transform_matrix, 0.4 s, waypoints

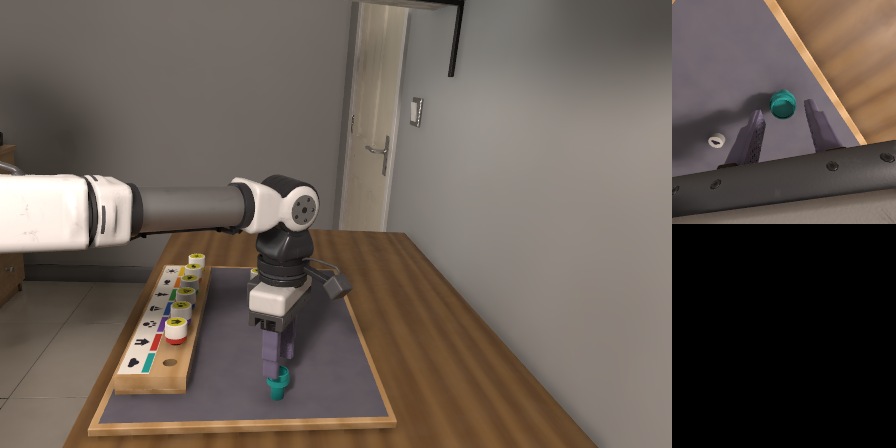R 691 -260 75, 1 0 -100, -64 -76 0, 45. Base. Camera 478 -851 459, 41 87 -28, 91 -41 9
matrix: 0.765 -0.644 0.009 0.691 -0.644 -0.765 -0.002 -0.260 0.008 -0.004 -1.000 0.075; gripper: 0.045
base: 0.000 0.000 0.000

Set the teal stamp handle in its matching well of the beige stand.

matrix: 0.765 -0.644 0.010 0.692 -0.644 -0.765 -0.002 -0.259 0.009 -0.005 -1.000 0.049
